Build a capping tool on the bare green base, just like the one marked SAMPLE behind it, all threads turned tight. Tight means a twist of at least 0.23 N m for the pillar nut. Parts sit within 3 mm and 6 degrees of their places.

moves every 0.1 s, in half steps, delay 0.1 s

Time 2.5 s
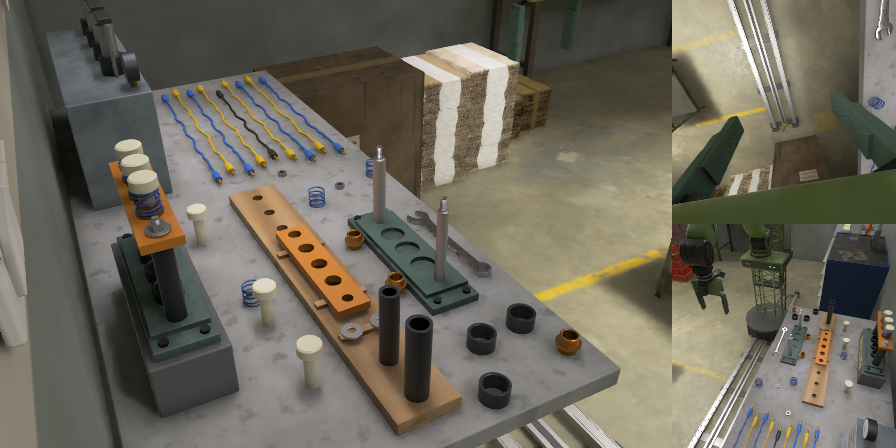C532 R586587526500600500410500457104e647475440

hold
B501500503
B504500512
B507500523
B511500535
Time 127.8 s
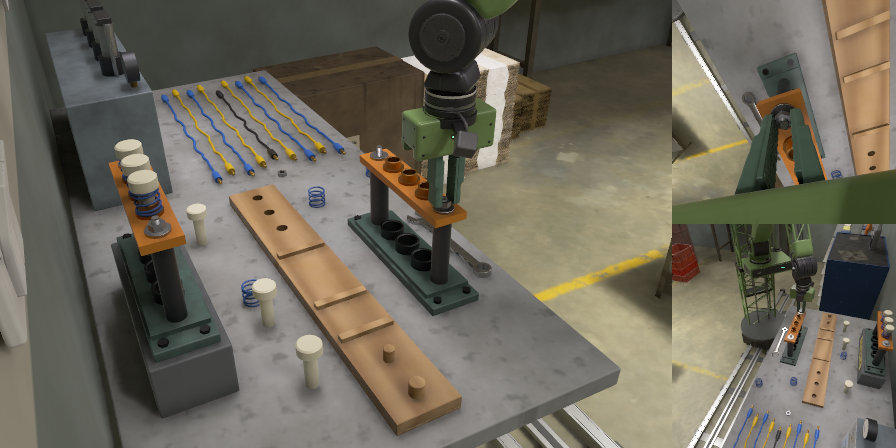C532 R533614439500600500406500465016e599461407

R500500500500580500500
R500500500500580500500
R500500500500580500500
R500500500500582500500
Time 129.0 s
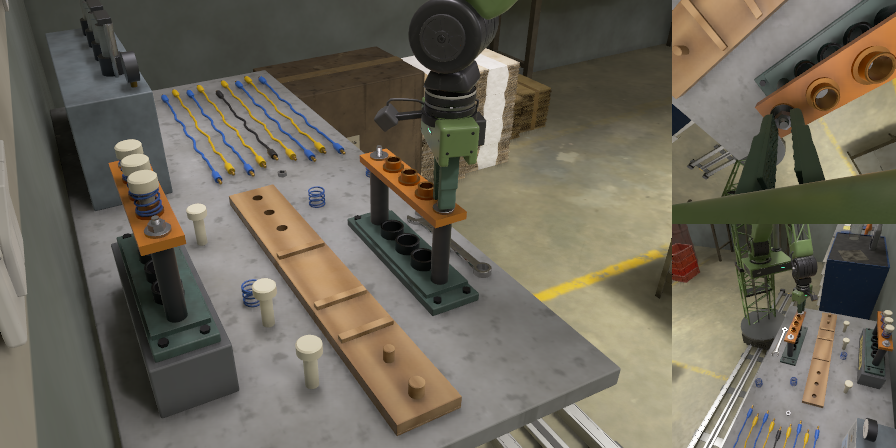C532 R533614439500600500497500600016e599461407

R500500500500530500507
R500500500500508500500
hold
R500500500500482500500
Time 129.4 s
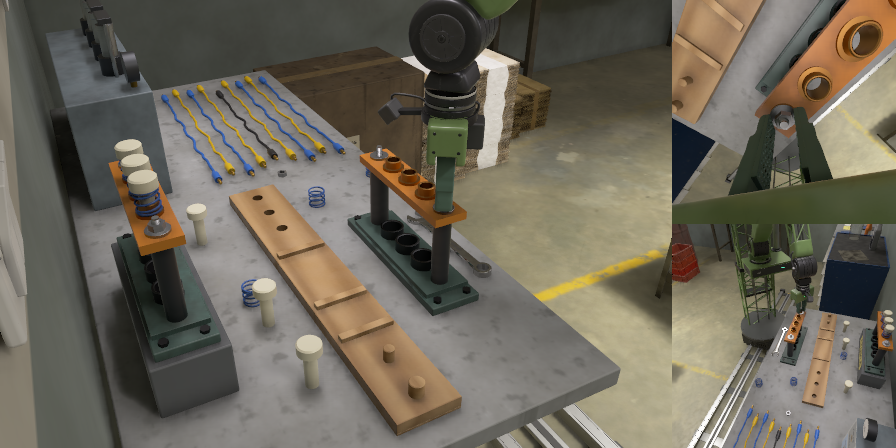C532 R533614439500600500519500598023e599461407

R500500500500450500500
R500500500500426500500
R500500500500418500500
R500500500500420500500
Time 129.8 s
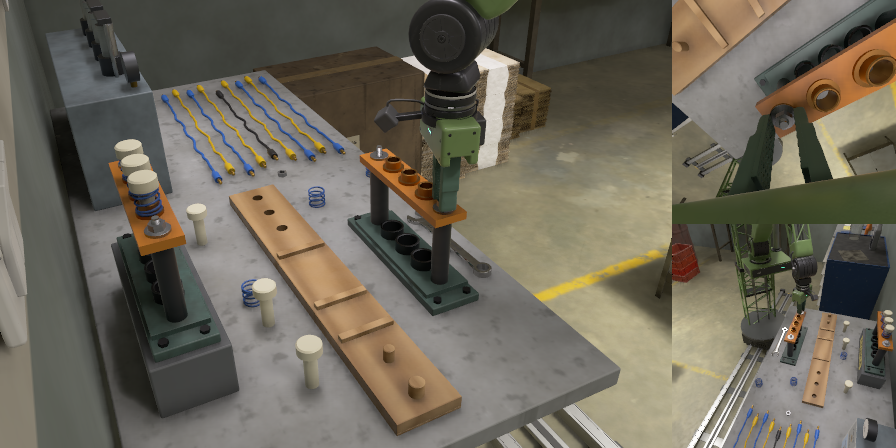C532 R533614439500600500479500598023e599461407

R500500500500420500500
R500500500500420500500
R500500500500420500500
R500500500500418500500
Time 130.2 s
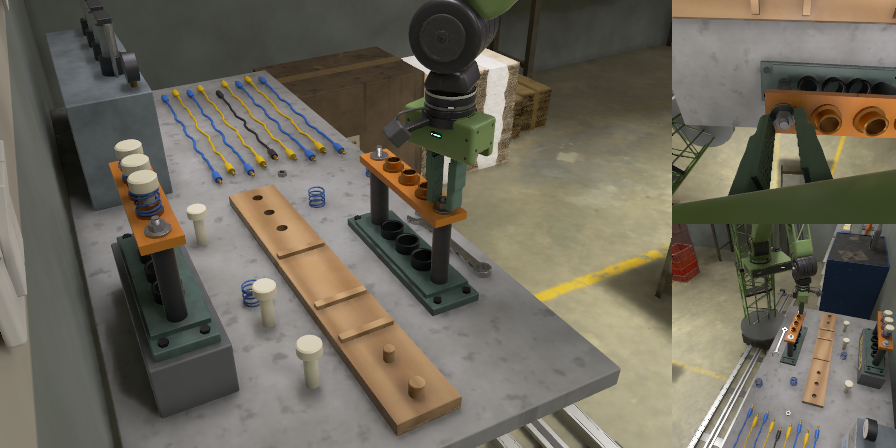C532 R533614439500600500427500569023e599461407

R500500500500418500500
R500500500500420500500
R500500500500420500500
R500500500500420500500
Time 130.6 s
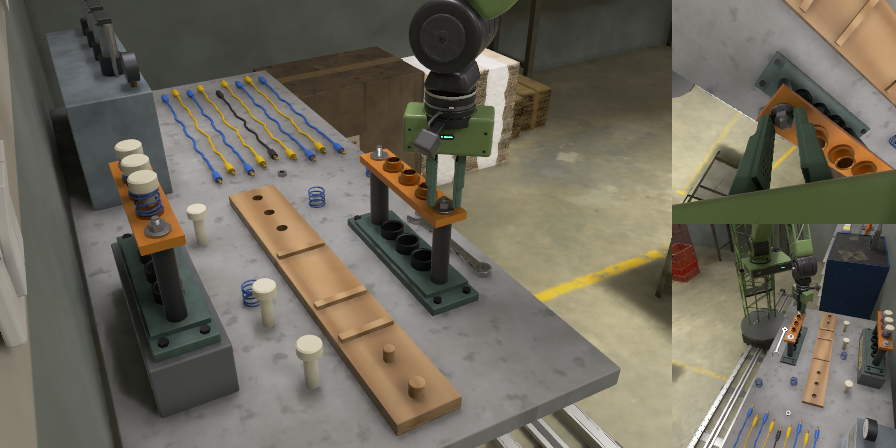C532 R533614439500600500401500514023e599461407

R500500500500420500500
R500500500500420500500
R500500500500418500500
R500500500500418500500
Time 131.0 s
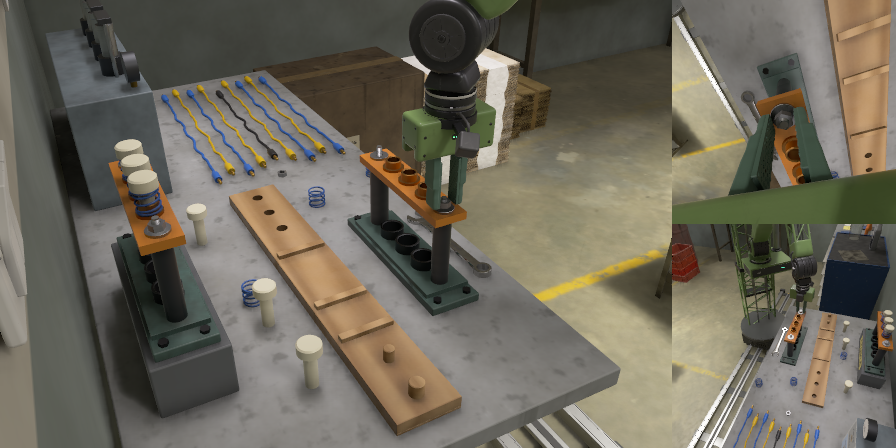C532 R533614439500600500407500463023e599461407

R500500500500420500500
R500500500500420500500
R500500500500420500500
R500500500500420500500
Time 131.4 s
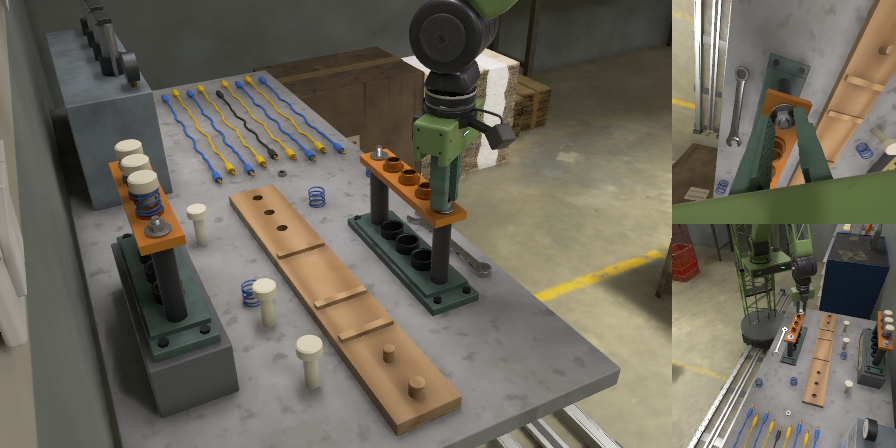C532 R533614439500600500445500416023e599461407

R500500500500420500500
R500500500500420500500
R500500500500418500500
R500500500500418500500
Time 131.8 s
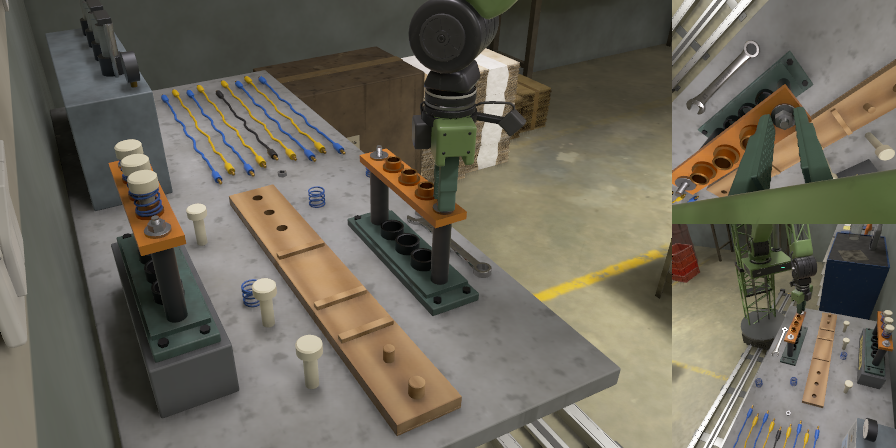C532 R533614439500600500510500401023e599461407

R500500500500420500500
R500500500500420500500
R500500500500420500500
R500500500500420500500
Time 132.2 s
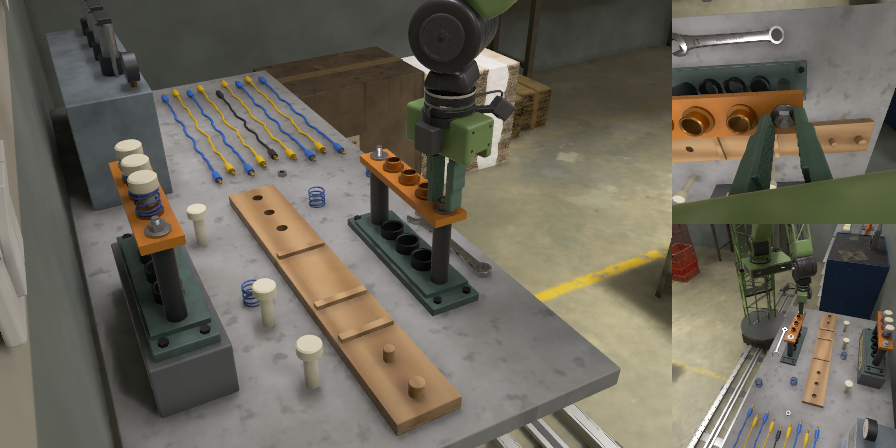C532 R533614439500600500565500424023e599461407

R500500500500420500500
R500500500501418501500
R500500500501418501500
R501498499500420500500
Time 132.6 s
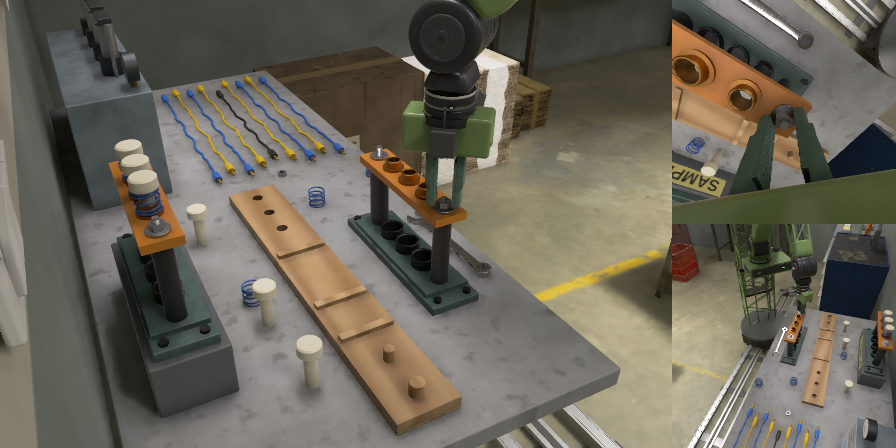C532 R533614439500600500597500476023e599461407

R500500500500420500500
R500500500500426500477
R500502500500454500500
R500502500500482500500
